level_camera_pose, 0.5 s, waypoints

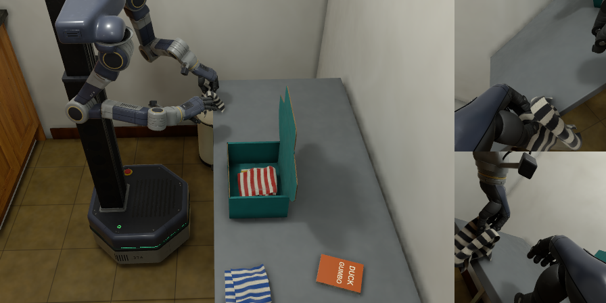R -96 1142 1415, 47 79 39, 61 -61 50, 61, tips 15 9 124, 21 85 125, 4 85 125, -13 86 122, -27 88 110. L -85 1173 1587, 0 100 0, -100 0 -3, 0, tips 16 -41 123, 22 -56 125, 4 -55 125, -13 -51 122, -28 -52 109. Base. Camera 2044, 0 69 72, 100 0 0
R476785604547579539561439550061t500500500i500500500m500500500r500500500l500500500 L479793647500600500400500497000t500500500i500500500m500500500r500500500l500500500 B500500500

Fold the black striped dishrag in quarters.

R476785604547579539561439550062 L477799647t500490496i499508497m500504498r500499500
